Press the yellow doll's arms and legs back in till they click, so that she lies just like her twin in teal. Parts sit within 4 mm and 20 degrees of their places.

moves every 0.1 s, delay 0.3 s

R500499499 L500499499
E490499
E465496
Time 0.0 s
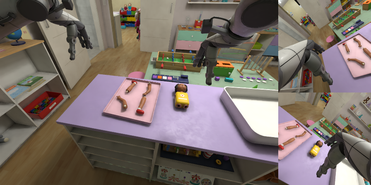C540 R558557341500600500514500599104t509490633i525612635m507613635r489613631e632534288 L444549368500600500486500401104t509510633i525388635m506387635r489387631e373542305 E507540

E432491
E405488
E396486
E408488
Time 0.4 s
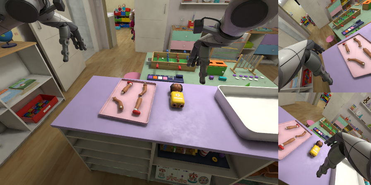C540 R550558344500600500507500600104t509490633i525612635m507613635r489613631e628534297 L434549364500600500493500400104t509510633i525388635m506387635r489387631e367542296 E503539

E438492
hold
hold
hold
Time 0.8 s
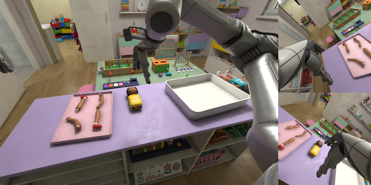C537 R504559354500600500470500596104t509490633i525612635m507613635r489613631e594535337 L389550331500600500530500404104t509510633i525388635m506387635r489387631e351544243 E482536

hold
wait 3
R501496499e500498500 L501496499e500498502
R501491499e500493500 L501490499e500492502
R501484499e500486501 L501483499e500486502
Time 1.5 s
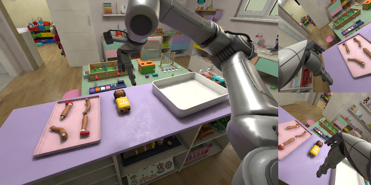C536 R490559353500600500460500592104t509490633i525612635m507613635r489613631e581536347 L378550317500600500540500408104t509510633i525388635m506387635r489387631e350544226 E476535

R501478499e499480501 L501477499e500480503
R501473499e499477500 L502473499e500477503
R501473499e498478500 L501473499e501478504
R501478499e499481500 L501478499e500481503
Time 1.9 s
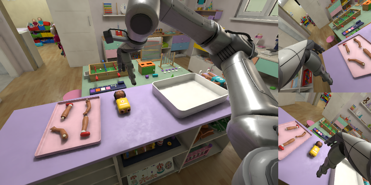C536 R490559353500600500460500592104t509490633i525612635m507613635r489613631e581535347 L378550317500600500540500408104t509510633i525388635m506387635r489387631e351544226 E476536

R501480499e499482501 L501480499e500482502
R501479500e500481501 L501479499e500481502
R501478499e499480501 L501478499e500480502
R501477499e499478500 L501477499e500478502
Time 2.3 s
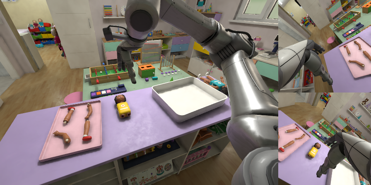C536 R490557353500600500460500592104t509490633i525612635m507613635r489613631e580534347 L378548317500600500540500408104t509510633i525388635m506387635r489387631e351543227 E476535

R501477499e499479500 L501477499e500479502
R501479499e499481500 L501478499e500481502
R501481499e499483501 L501480499e500483502
R501480499e499482501 L501480499e500482502
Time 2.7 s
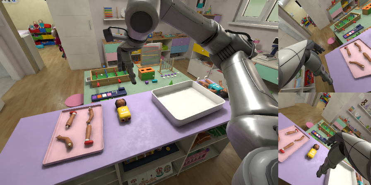C536 R490558353500600500460500592104t509490633i525612635m507613635r489613631e581535347 L378549317500600500540500408104t509510633i525388635m506387635r489387631e351543226 E476535

R501479499e499480501 L501479499e500480502
R501481499e500481501 L501481499e500481501
R501486499e500485501 L501486499e500485500
hold
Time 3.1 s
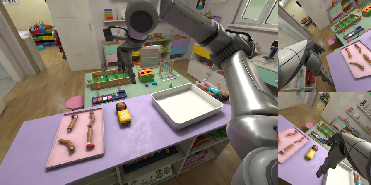C536 R490557353500600500460500592104t509490633i525612635m507613635r489613631e581535347 L378549317500600500540500408104t509510633i525388635m506387635r489387631e351543226 E476535

hold
hold
hold
hold
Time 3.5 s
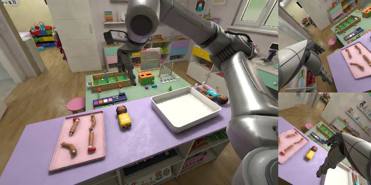C536 R490559353500600500460500592104t509490633i525612635m507613635r489613631e581536347 L378551317500600500540500408104t509510633i525388635m506387635r489387631e350544226 E476535

hold
B506501497
L501498499 B518502492
B531504487
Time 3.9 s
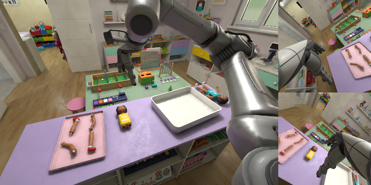C536 R490559353500600500460500592104t509490633i525612635m507613635r489613631e581536347 L378550317500600500540500408104t509510633i525388635m506387635r489387631e351544226 E476535

R498502505 B538504483
B540504482
B536504484
B526503489
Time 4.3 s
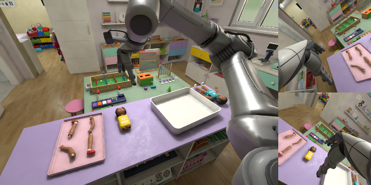C536 R490558354500600501460500592104t509490633i525612635m507613635r489613631e579536351 L378550318500600500540500409104t509510633i525388635m506387635r489387631e349544231 E476535

B512502495
hold
hold
hold
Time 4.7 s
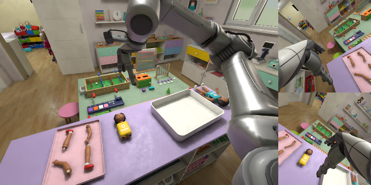C537 R490559352500600499460501592104t509490633i525612635m507613635r489613631e582535345 L379551317500600499540499408104t509510633i525388635m506387635r489387631e351543224 E476535

hold
hold
hold
hold
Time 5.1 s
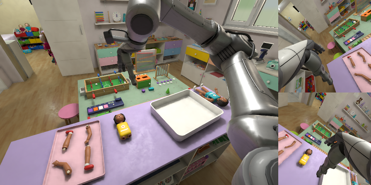C536 R490558353500600500460500592104t509490633i525612635m507613635r489613631e581535348 L378550317500600500540500408104t509510633i525388635m506387635r489387631e350544227 E476535

hold
hold
hold
hold
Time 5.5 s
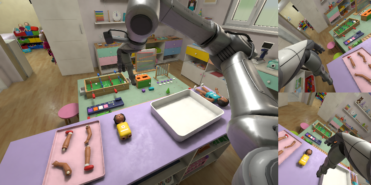C536 R490559353500600500460500592104t509490633i525612635m507613635r489613631e581535347 L379550317500600500540500408104t509510633i525388635m506387635r489387631e351544225 E476535

Lr500507501
Lr499535497
Li501500500r499565471
Lr500559449
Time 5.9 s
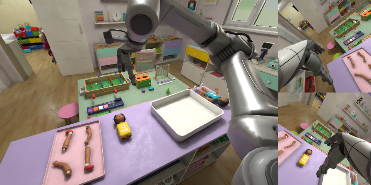C536 R490559353500600500460500592104t509490633i525612635m507613635r489613631e581536347 L378550317500600500540500408104t509510633i525388635m506387635r489387631e351544226 E476535

Lr500532446
Lr500507467
Lr501501488
Lr501500496
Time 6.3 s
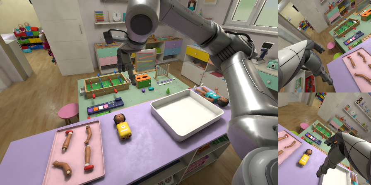C536 R490559353500600500460500592104t509490633i525612635m507613635r489613631e581536347 L378550317500600500540500408104t509510633i526388635m506387635r488450605e350544226 E476535

hold
Rr500493501
Rr499465497
Ri501500500r500435471
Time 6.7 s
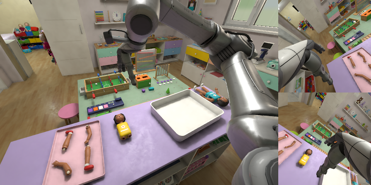C536 R490559353500600500460500592104t509490633i525612635m507613635r489613631e581536347 L378550317500600500540500408104t509510633i526388635m506387635r489457572e350544226 E476535

Rr500442448
Rr503468445
hold
hold
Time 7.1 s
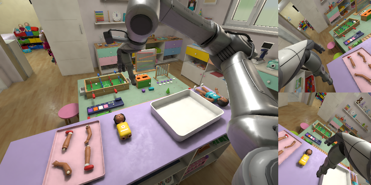C536 R490559353500600500460500592104t509490633i525612635m507613635r486560617e581536347 L378550317500600500540500408104t509510633i526388635m506387635r489456571e350544226 E476535

hold
Rr500500499 E507503
E528514
E556527
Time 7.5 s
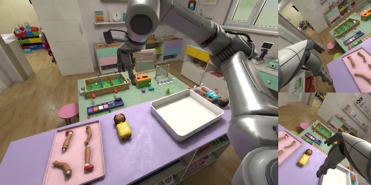C536 R490559353500600500460500592104t509490633i526612635m507613635r490544572e581536347 L378550317500600500540500408104t509510633i526388635m506387635r489456571e350544226 E476535

E577538
E577537
E555527
hold
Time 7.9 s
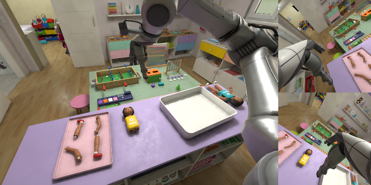C540 R507557354500600500472500596104t509490633i526612635m507613635r490544572e596534336 L392549333500600500528500404104t509510633i526388635m506387635r489456571e352542246 E483539

hold
hold
hold
hold
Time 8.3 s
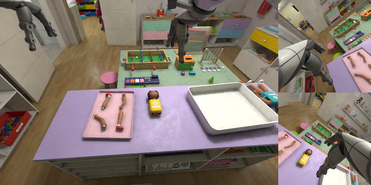C547 R536555350500600500495500600104t509490633i526612635m507613635r490544572e619531312 L419546356500600500505500400104t509510633i526388635m506387635r489456571e360540280 E497546

hold
R497501498498500504500t500503501i500498501m500499500 L501501498499499499500t500497501i500502501m500501500
R493504498494500508500t501507501i500495501m500495500 L501504498498498497500t501493501i500505501m500505500
R487509498489501514500t502510501i500491501m500492500 L501508499496497495500t502490501i500509501m500508500
R482512498485502519500t502511500i500491500m500490500 L500511499494495493500t502489500i500509500m500511500
R478514497482503523500t502509499m500489500 L501514498493494491500t502491499m500511500
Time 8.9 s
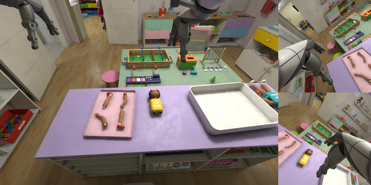C547 R536555350498600499496501600104t509490633i526612635m507613635r490544572e619532311 L420546356501600499505499400104t509510633i526388635m506387635r489456571e361540281 E497546

R476513496480503526500t501509500m500489500 L501515497493494491500t501491500m500511500
R477512496478505526500t501509500i500498498m500489500 L501515497493494491500t501491500i500502498m500511500
R478511497477507525500t502510500i500494499m500489500 L501515497492493490500t502490500i500506499m500511500
R478510498476508524500t502510500i500491500m500489500 L500516497492493490500t502490500i500509500m500511500
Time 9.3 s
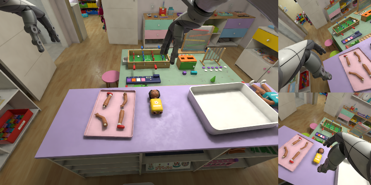C547 R527559348473594479495520598081t511503634i526599637m506602635r490544572e619542313 L420551356511599492511491401081t511497634i525401637m506399635r489456571e360542281 E497546

R479508499476508523500t502510500i500490500m500489500 L500516498492494490500t502490500i500510500m500511500
R481507500475509521500t502509500i500489500m500489500 L500516498493494490500t501492500i500511500m500505500
R482506501474510520500t501507500i500489500m500495500 L501516497493493490500t500498500i500511500m500505500
R483505502473511519500t500502500i500489500m500496500 L501517497492493490500t500498500i500505500
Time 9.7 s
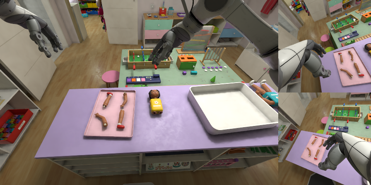C547 R516563346440567457491548587060t513514634i526594635m506588635r490544572e619558314 L421558355526595482518477404060t513486634i526406635m506413635r489456571e359545279 E497546

R484505503473511518500t500502500i500495500 L501516497492494491500i500505500
R485506505473511517500t500499500i500499500 L501516497492494491500t500494499m500503499r500500499
R486505506472512517500t500507499i500498499m500496499r500500499 L501517497492493490500t500501500i500501500m501500500r500501500
R487505507472512516500t500500501i500498500m501500500r500499500 L500516497493493490500t500498500i500502500m500501500
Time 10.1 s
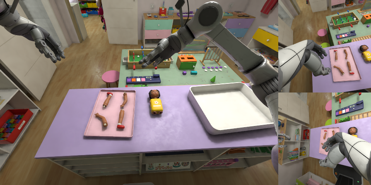C547 R507564347419528449484574565040t514523634i526580636m506578635r490544572e616574314 L422565354541588475523464410044t514479634i526418635m506420635r489456571e357549277 E497546

R488505508472512515500t500502500i500498500m500499500 L501516496493494490500t500502501i500501500m500499501
R488506510471512513500t500498500m500502500 L501517496492494490500m500499500
R489507511471512513500m500501500 L501517497492493490500t500501500
R490508512471512512500 L501517497492493491500
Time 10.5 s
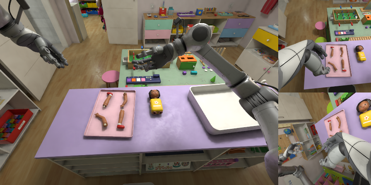C547 R500565350409487461472589535033t515526634i526577635m507575635r490544571e612589311 L422572353556577470525450417040t514477634i526420635m507422635r489457571e356553275 E497546

R491509512470512512500 L501517497493494491500r500499500
R491509512470512511500 L502517496493494491500
R492510513470512510500 L502517496492493490500
R492512514470512510500 L501517496492493490500
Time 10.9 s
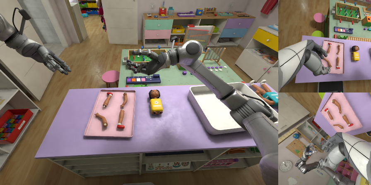C547 R495567357410459489458591502036t514525634i526576635m507577635r490543572e608601307 L423579352569565468524437426041t514478634i525421635m507421635r489457571e355557272 E497546

R493514515469512510500 L501517497493494490500
R493515514469512509500 L502517497493494490500
R494516514469512508500 L502517496492493491500
R495518514469513508500 L502517496492493491500
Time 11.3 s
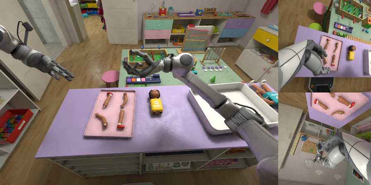C547 R492570364417448520445580476036t514525634i526576635m507577635r490543572e605609303 L424585351579552468521427435041t514478634i525421635m507421635r489456571e354561269 E497546

R495519514469513507500 L502517496492493491500
R495520513469512507500 L502517496493494490500
R494521513469512507500 L502517496493494490500
R494523512469512506500 L502515496493494492500
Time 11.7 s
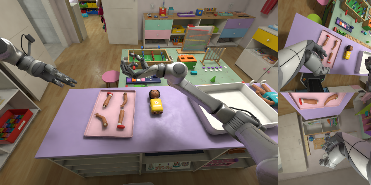C547 R489578373432458561427552455036t514525634i526576635m507577635r490543572e604611302 L425593350589535472515417447041t514478634i525421635m507421635r489456571e353566266 E497546

R495524511469512506500 L502511496494495494500
R496525510468512505500 L502506497497497496500
R496526509468512505500 L501503498499499498500
R496527509468513504500 L501501499
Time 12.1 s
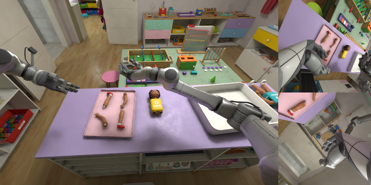C547 R487589380449485585415522452036t514525634i526576635m507577635r490543572e607601308 L426600349595519477508410457041t514478634i525421635m507421635r489456571e353572263 E497546

R496529507468514503500
R496529506469514502500 L501499499500500500500
R496530503469513502500
R495530501468514502500
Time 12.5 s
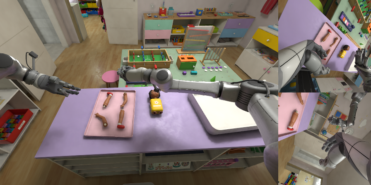C547 R486600384463518591407498462036t514525634i526576635m507577635r490543572e606580318 L426601348597514479505408460041t514478634i525421635m507421635r489456571e353573262 E497546

R495531500468514501500
R495530499469514500500
R494530497469514500500
R494530495468514499500
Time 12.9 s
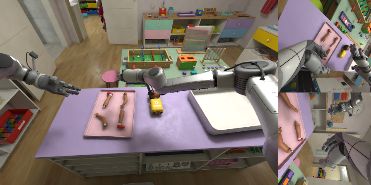C547 R484617387480561577402481490036t514525634i526576635m507577635r490543572e598566326 L426602348597514479505408460041t514478634i525421635m507421635r489456571e353573262 E497546

R495530493469514498500
R495527492471513497500
R496524492474511497500
R498517495481509497500
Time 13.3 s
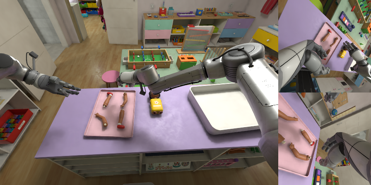C547 R482632385493589544403483519036t514525634i526576635m507577635r490543572e586555331 L426602348597514479505408460041t514478634i525421635m507421635r489456571e353573262 E497546

R499510496488506498500
R500504497494503499500
R501501498
hold
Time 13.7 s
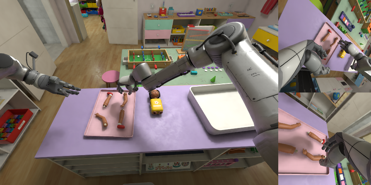C547 R481643381501600510408497538036t514525634i526576635m507577635r490543572e569543334 L426602348597514479505408460041t514478634i525421635m507421635r489456571e353573261 E497546

hold
hold
hold
R502499498 L501498498
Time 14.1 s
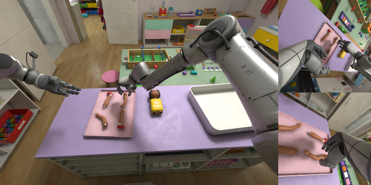C547 R480644381502600504409500541036t514525634i526576635m507577635r490543572e564540334 L426602348597514479505408460041t514478634i525421635m507421635r489456571e353573262 E497546

R502498497 L502498498
L502498498
hold
hold
hold
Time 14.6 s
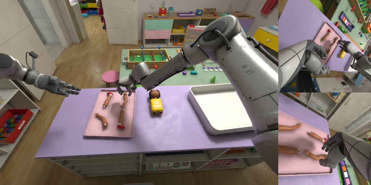C547 R481644380502600504409500541036t514525634i526576635m507577635r490543572e564540334 L426601348597514479505408460041t514478634i525421635m507421635r489456571e353573261 E497546

R499504497
R498509495
R496516492
R495521491501501500500
R496524492
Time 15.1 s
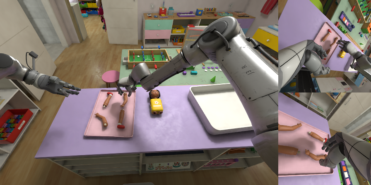C547 R480646380502600504409500541036t514525634i526576635m507577635r490543572e564541334 L426601348597514479505408460041t514478634i525421635m507421635r489456571e353573261 E497546

R497523495
R499520497500500500500
R500516498t500501500i500499500m500499500
R501511499t500500501i500499500m500500501
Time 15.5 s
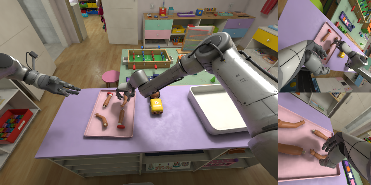C547 R478654377502600505409500542036t514525634i526576635m507577635r490543572e566551335 L426601348597514479505408460041t514478634i525421635m507421635r489456571e353573261 E497546

R501507499t500505500i500498500m500498500r500501499
Rt500501500i500499500m500499500r500501500
Rt500502500
Rt500505499i500497500m500497499r500500499
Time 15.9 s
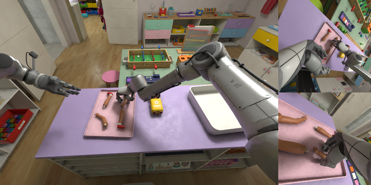C547 R478661377502600505409500542035t514525634i526576635m507577636r490543572e565558334 L426601348597514479505408460041t514478634i525421635m507421635r489456571e353573261 E497546

Rt501511498i499495499m500494498r500500497
Rt501515496i499492498m500492497
Rt501513496i499493498m500493498r500500497
Rt500508498i500495499r500500497
R501499499t500506498r500500497
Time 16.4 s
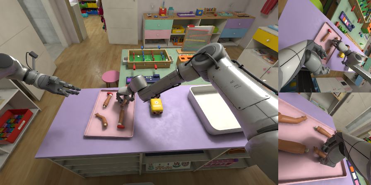C547 R478661377502600505409500542025t515531633i525573635m507573634r490544570e565559334 L426601348597514479505408460041t514478634i525421635m507421635r489456571e353573261 E497546

Rt500507498i500495499m499496499r500500497
Rt500508498m499495499r500500497
Rt500508498i499495499r500501497
Rt500509498r500501497
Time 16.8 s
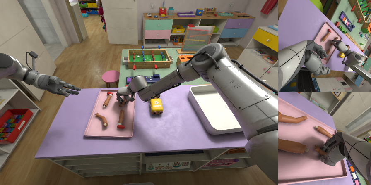C547 R478661377502600505409500542015t517537632i525569634m507569633r490544566e565559334 L426601348597514479505408460041t514478634i525421635m507421635r489456571e353573261 E497546

Rt500509497
R501499499t500510497i500495499m500495499r499501498 L502499499
R501495499t500510497 L505502502500499499500
R502489498500500501500t500510497i500494499r500501499 L509505506501498497500
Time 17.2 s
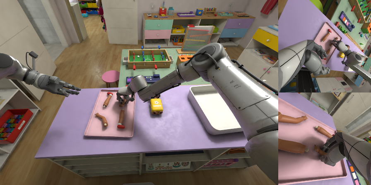C547 R478661377502600505409500542015t516537633i525568634m506568634r490545563e565559334 L426601348597514479505408460041t514478634i525421635m507421635r489456571e353573261 E497546

R502481498500499502500t500510497i499494499m500494498r500501499 L515510512501497495500
R503476498500499504500t500511497 L521515517502497493500
R505474498501497508500t500512497 L526519520502496492500
R509477497502496513500t500512496m500494498 L529521522503495491500
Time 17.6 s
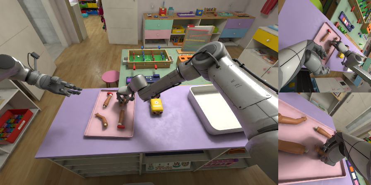C547 R478660377502600505409500542014t516537633i526568635m506568634r489546561e566558334 L428602349597512480504408460041t514478634i525421635m507421635r489456571e354575262 E497546

R512480496503494519500t500512496i499494498 L530521523503494491500
R514484495503493523500t500512496 L530522524503494491500
R515486495504492524500t500512496 L529522524503495491500
R514487496504492524500t500512496 L529522523502495490500
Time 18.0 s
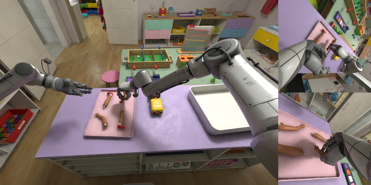C547 R479650376491599506408489538014t516537633i525568635m507567634r489546560e576557333 L438610358599502485495410458041t514478634i525421635m507421635r489456571e359586268 E497546

R514487496504492525500t500512496 L529522523502494490500
R514487496504492525500t500512496 L529522524503494491500
R514488496504492525500t500512496 L529521524503494491500
R514488496503492525500t500512496e504535484 L529521523502494491500
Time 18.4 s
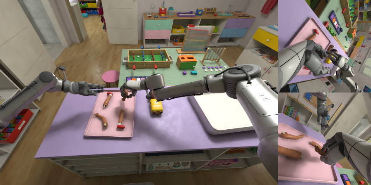C547 R482643375459591509413458527014t516537633i525567635m507567634r489546560e596575325 L449619369599488492486412454041t514478634i525421635m507421635r489456571e368600274 E497546

R513488496503492525500t500512496e497533487 L529518521502495492500
R512489496504492525500t500512496m499493498e491528491 L529513518502496493500
R511490496504493524500t500512496 L526506512502497495500
R509490497503493521500t500512496 L523500506
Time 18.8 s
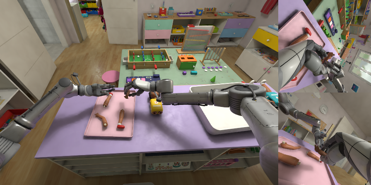C547 R487636373430571507431429514014t516537633i525567635m507567634r489546560e603590316 L461628379597475498477417450041t514478634i525421635m507421635r489456571e381612280 E497546

R507493497502495515500t500513496 L516497502
R504495497501497510500t500513496 L511496500500499500500
R501498498501498506500t500513496
R500498499t500513496
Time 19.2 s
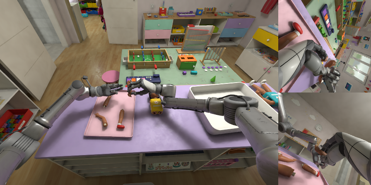C547 R491631372410544502456410504014t516537633i525567635m506567635r489546560e599599313 L472631385595468501473420447041t514478634i525421635m507421635r489456571e391618284 E497546

R500499499500500500500t500513496 L500499499
Rt500513496
Rt500513496
Rt500513496i500494499
